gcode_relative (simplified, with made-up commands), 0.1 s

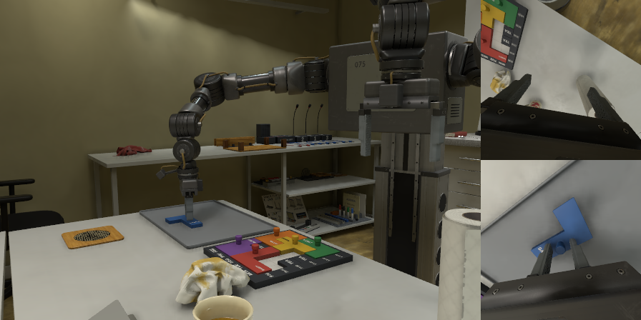R 500 -447 782, 0 0 -100, -53 -85 0, 34. L 578 259 1041, 0 0 -100, 0 100 0, 110. Camera 1250 557 1122, -69 -71 -13, -71 70 -2

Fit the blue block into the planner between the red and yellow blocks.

T1 G91 G1 X0.0 Y0.0 Z0.0 A0.0 B0.0 C0.0 S0.4
